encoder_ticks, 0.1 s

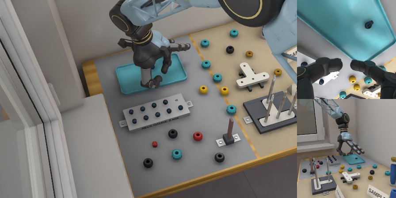R joints -33 50 -3 81 -13 57 81, 733 331 830, 0 -26 -97, 74 -65 18, 14, tips 0 -20 158, 30 125 157, 0 18 160, -30 123 159. Torso joints 447. Base. Camera -47 462 1715, 62 -6 -78, -19 -98 -8
1677,2622,2017,2974,1901,2694,2970,14,0,-20,158,30,125,157,0,18,160,-30,123,159,447,0,0,2048

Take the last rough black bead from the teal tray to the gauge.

1669,2660,1973,2905,1973,2703,3142,15,0,-20,158,30,124,157,0,18,160,-30,125,157,447,0,0,2048
